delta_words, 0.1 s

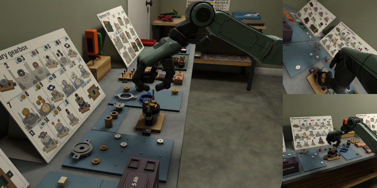R 32 325 730, -7 100 -2, -98 -7 -16, 5, tips 22 38 129, 24 74 130, 8 52 89, -13 48 79. Camera 437, 0 42 91, 100 0 0

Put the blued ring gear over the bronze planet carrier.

R up 12 tipaway 0t500500500i500500500m500500500r500500500
